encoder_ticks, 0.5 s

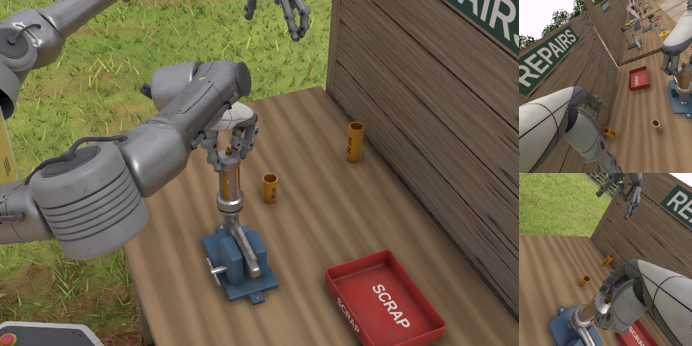R joints 111 45 -90 102 -85 46 -146, 531 83 241, 0 1 -100, 62 78 1, 38, tips 14 23 134, 26 77 135, 6 77 135, -11 47 60. L joints 57 78 -15 111 95 -89 15, 595 366 351, 0 0 -100, -85 52 0, 104, tips 9 10 133, 26 -112 135, 6 -113 135, -11 -44 71. Torso joints 594. Base. Camera 639 -883 1036, -4 76 -65, 100 6 0
3314,2557,1028,3209,1076,2572,386,38,14,23,134,26,77,135,6,77,135,-11,47,60,2693,2935,1874,3315,3123,1037,2223,104,9,10,133,26,-112,135,6,-113,135,-11,-44,71,594,0,0,2048

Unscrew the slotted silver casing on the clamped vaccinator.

3487,2416,925,3195,993,2833,1115,48,13,18,134,25,82,135,6,84,135,-11,46,67,2694,2934,1872,3314,3122,1037,2223,104,9,10,133,26,-112,135,6,-113,135,-11,-44,72,595,0,0,2048
